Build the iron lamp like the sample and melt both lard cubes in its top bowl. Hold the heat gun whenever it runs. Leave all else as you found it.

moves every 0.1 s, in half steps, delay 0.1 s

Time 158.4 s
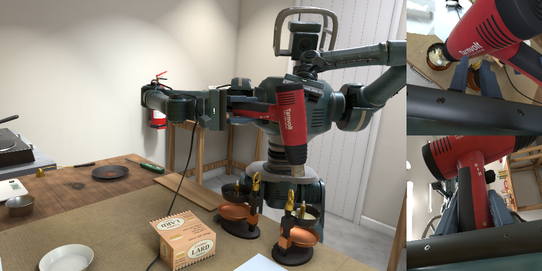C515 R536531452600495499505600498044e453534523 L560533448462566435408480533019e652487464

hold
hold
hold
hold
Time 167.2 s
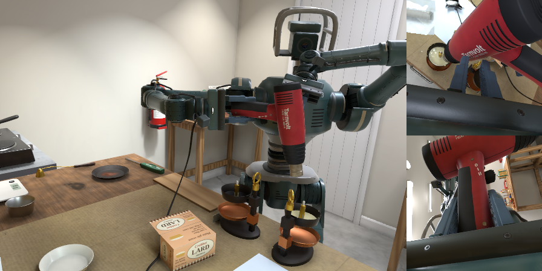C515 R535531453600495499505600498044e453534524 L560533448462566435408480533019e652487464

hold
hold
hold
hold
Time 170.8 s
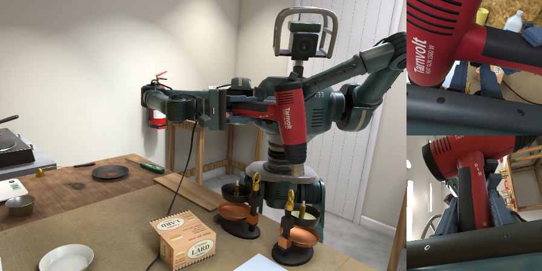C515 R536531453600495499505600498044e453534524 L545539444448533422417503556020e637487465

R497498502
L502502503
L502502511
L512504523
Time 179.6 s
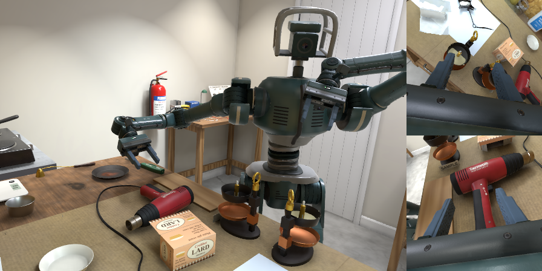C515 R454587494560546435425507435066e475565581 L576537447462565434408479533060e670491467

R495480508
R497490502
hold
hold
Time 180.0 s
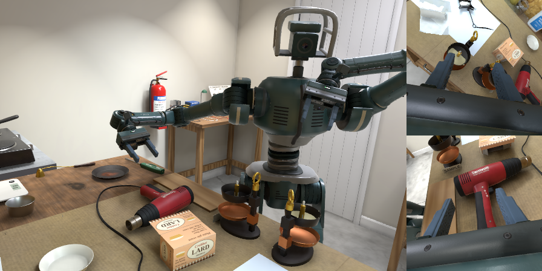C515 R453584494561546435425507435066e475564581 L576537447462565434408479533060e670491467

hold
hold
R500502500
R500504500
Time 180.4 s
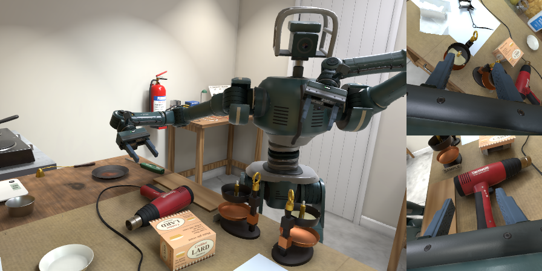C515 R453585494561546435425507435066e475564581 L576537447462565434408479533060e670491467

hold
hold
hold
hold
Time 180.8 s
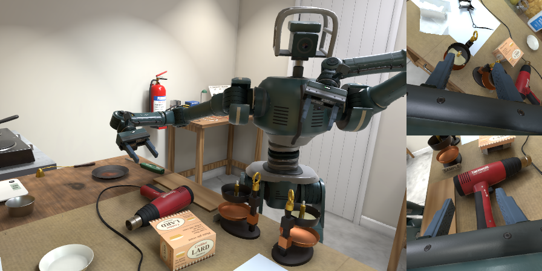C515 R453585494561546435425507435066e475564581 L576537447462565434408479533060e670491467

hold
hold
hold
hold
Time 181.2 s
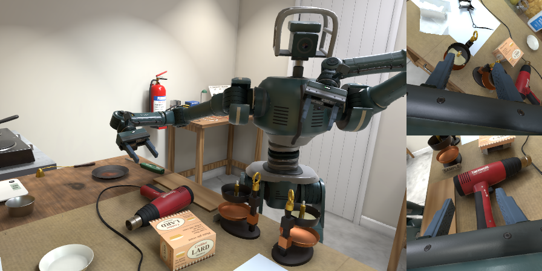C515 R453585494561546435425507435066e475564581 L576537447462565434408479533060e670491467

hold
hold
R499500498
hold
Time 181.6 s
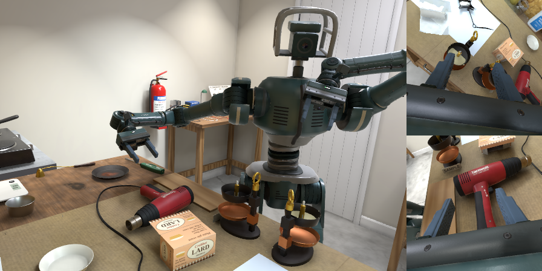C515 R453585494561546435425507435066e475564581 L576537447462565434408479533060e670491467

hold
hold
hold
hold
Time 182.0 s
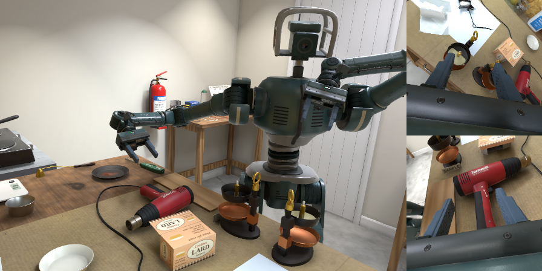C515 R453585494561546435425507435066e475564581 L576537447462565434408479533060e670491467

done
